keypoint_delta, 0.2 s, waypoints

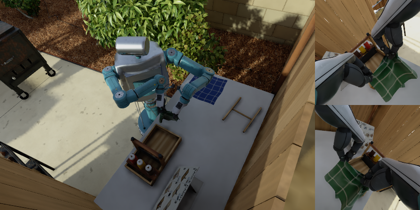R -117 1107 744, 11 99 -4, -32 0 -95, 0, tips 14 44 123, 24 44 124, 4 55 124. L -33 1107 693, -9 99 8, 66 0 75, 0, tips 12 -42 123, 22 -49 125, 4 -52 124. Base. Camera 1330, -12 81 58, 99 15 0

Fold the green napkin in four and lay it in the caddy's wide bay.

R499500498501500502501500502t505527486i494488494m501487493 L500501498500499501500499501t507472486i496522489m501509496 B535489464
